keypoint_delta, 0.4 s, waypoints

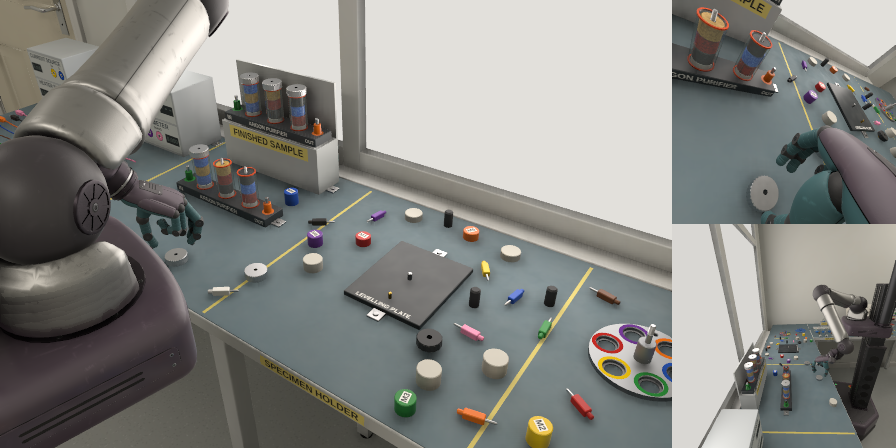R -325 614 905, 0 100 0, 97 0 23, 51, tips 15 14 124, 24 80 126, 6 80 125, -10 40 66, -22 39 59. Base. Camera 665, -2 55 84, 100 4 0

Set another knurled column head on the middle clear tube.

R500522501504499502496500500t500500500i500500500m500500500r500500500l500500500 B500500500
